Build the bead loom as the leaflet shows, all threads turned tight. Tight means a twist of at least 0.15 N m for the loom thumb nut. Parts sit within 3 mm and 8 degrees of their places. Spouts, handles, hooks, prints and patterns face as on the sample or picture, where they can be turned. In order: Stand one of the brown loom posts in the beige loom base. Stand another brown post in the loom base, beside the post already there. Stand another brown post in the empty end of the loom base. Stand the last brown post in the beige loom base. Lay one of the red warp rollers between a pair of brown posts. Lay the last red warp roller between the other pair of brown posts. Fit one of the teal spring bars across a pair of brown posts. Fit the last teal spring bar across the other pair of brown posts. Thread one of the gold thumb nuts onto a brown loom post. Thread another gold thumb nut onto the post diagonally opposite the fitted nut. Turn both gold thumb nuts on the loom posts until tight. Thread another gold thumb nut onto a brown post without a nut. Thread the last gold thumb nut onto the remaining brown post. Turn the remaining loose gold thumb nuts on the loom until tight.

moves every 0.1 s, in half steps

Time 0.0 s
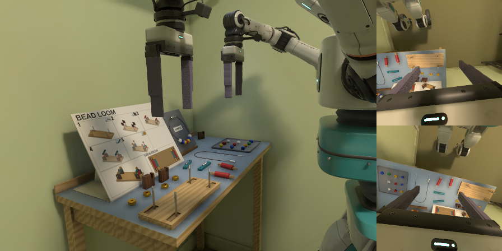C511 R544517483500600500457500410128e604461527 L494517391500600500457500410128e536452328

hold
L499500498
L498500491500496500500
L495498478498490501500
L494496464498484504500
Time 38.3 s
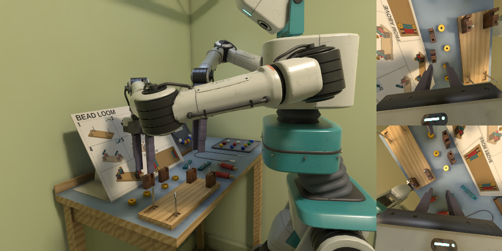C511 R509564468493599489472508596043e543469539 L464572441500600499582500443040e489514371

R525494572504590486500e542484533 L491508530501504502500
R524494571506590488500e541486529 L495504509501502502500
R523494569507588489500e541486526
R520494566507584492500e542488523
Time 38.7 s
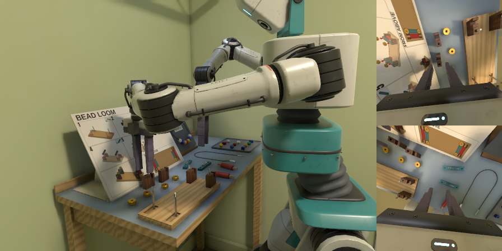C511 R515562484497600496539505592043e553466546 L463573445500600500581500441040e489514375

R520496556507572492500e533498522
R514498543506556495500e524514524
R507498525505530496500e513514516
R503500507502510499500e502506506
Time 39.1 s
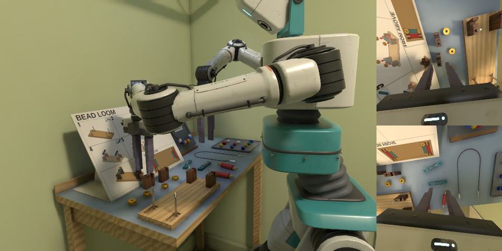C511 R518562493500600499573500568043e559467551 L463573445500600500581500442040e489514375

R500500500
hold
hold
hold
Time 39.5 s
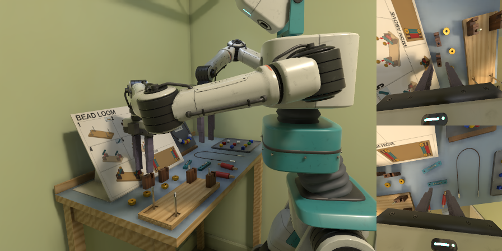C511 R518562493500600500574500568043e558467551 L463573445500600500581500442040e489514375

L501516502
L503534503
L503540503
L500536500
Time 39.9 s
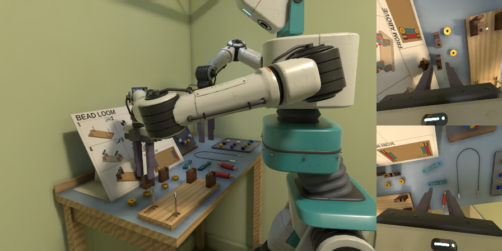C511 R518562493500600500574500568043e558467551 L463579446500600500581500442040e490517375

L499526498
L499516498
L500508500
hold
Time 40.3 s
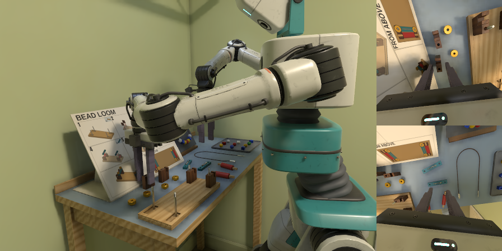C511 R518562493500600500573500568043e558467551 L463583445500600500581500442040e490519375

hold
L500500500500500500460
hold
hold
hold
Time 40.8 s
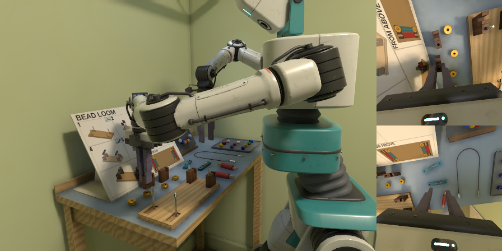C511 R518562493500600500573500568043e558467551 L463583445500600500581500442015e490519375

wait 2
L500498500500502500500
L502482496500508500500
L505462491500516500500
L512450480500534500500
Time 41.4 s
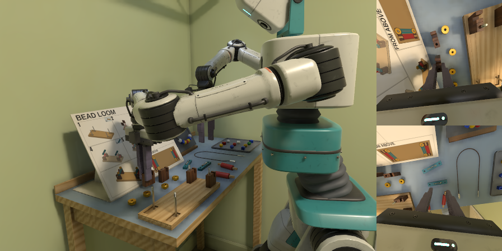C511 R518562493500600500573500568043e558467551 L463580445500600500579501438015e490517374

L519444469499554498500
L523442458499572498500e496466454
L528444452499584498500e498466450
L531452449499590498500e503474449
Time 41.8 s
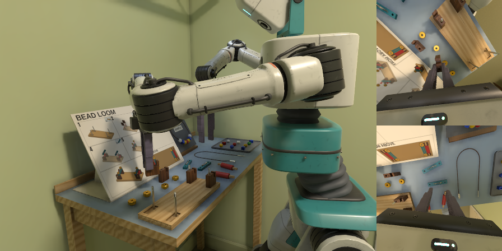C511 R518562493500600500573500568043e558467551 L469567436499600500536501407015e489511364

L531458449499590498500e505478449
L531468449499590498500e508482450
L531480449499590498500
L528490449499592498500
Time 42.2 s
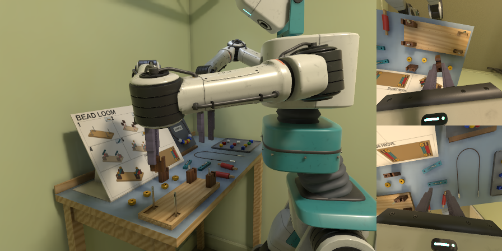C511 R518562493500600500573500568043e558467551 L474560426500600500477500403015e491507352

L530498448499592498500
L531500449499590498500
L531500449499590498500
L528500449500592500500
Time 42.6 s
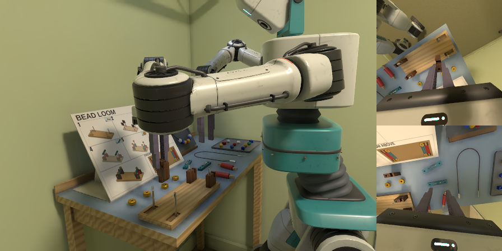C511 R518562493500600500573500568043e558467551 L482559413500600500415500447015e495507341

L528500449500592500500
L531500449497592500500e527492450
L529502450497590500500e528490455
L526504456499582498500
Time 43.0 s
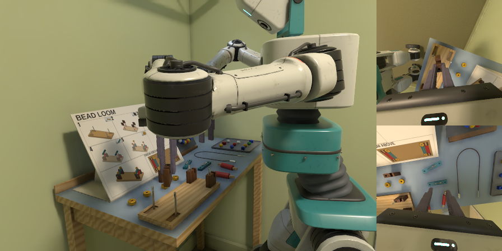C511 R518562493500600500573500568043e559467551 L487559404500600500400500505015e501506330

L523506461500570500500
L517508473500550500500
L510510484499530498500
L504508492499516498500
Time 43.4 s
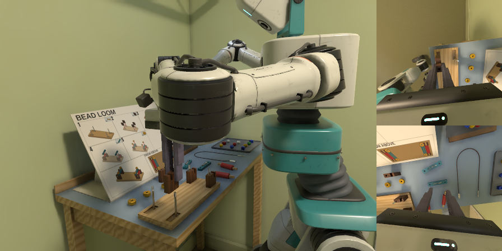C511 R518562493500600500573500568043e559467551 L492561396500600500413500550015e506507324

L500504497
hold
hold
L498504501
L498508501500498500500
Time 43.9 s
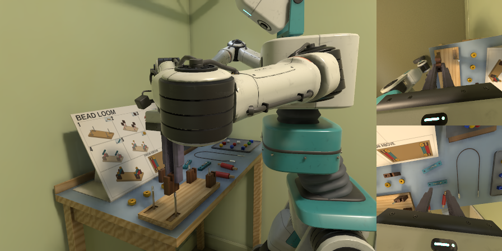C511 R518562493500600500573500568043e559467551 L492562396500600499415500552015e506507323

L500510500
L500508500
L500506500
L500506500
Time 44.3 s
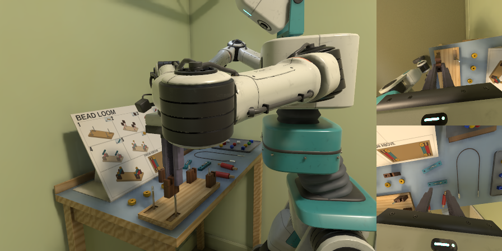C511 R518562493500600500573500568043e559467551 L492564396500600499414500552015e506508323

hold
L500502500
hold
hold
L500512500
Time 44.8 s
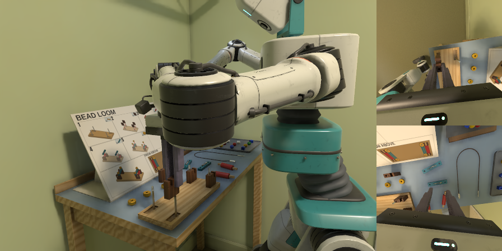C511 R518562493500600500573500568043e559467551 L492564396500600499414500552015e506508323

L501524502
L501540502
L501550504
L501548504501500502500
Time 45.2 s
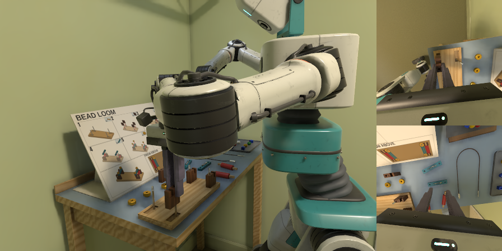C511 R518562493500600500573500568043e559467551 L492572396500600499414501551015e507511323

L501542504
L500528503
L501514502
L500506497
